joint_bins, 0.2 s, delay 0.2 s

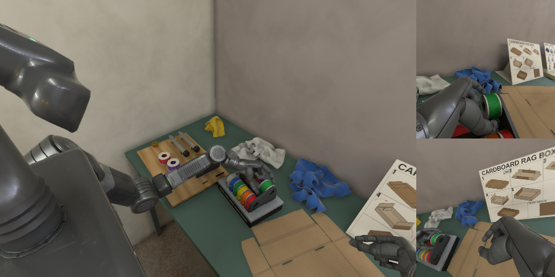R joints 30 45 -16 96 74 -68 49, 520 -237 209, -5 78 -62, 95 -14 -26, 3, tips 15 33 124, 16 60 125, 6 44 74, -10 40 66, -21 39 60. L joints 25 12 -11 79 62 -54 3, 565 77 100, 1 -75 -66, -98 14 -17, 43, tips 14 -8 125, 15 -86 125, 7 -44 65, -10 -42 58, -22 -41 52. Torso joints 379. Base. Camera 71 -235 741, 48 64 -60, 79 -61 -3

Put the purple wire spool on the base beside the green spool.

128 128 128 128 128 128 128 9 128 128 128 128 128 128 128 128 128 128 128 128 128 128 128 128 144 124 155 110 112 145 122 128 128 128 128 128 128 128 127 130 128 128 128 128 128 128 128 128 128 128
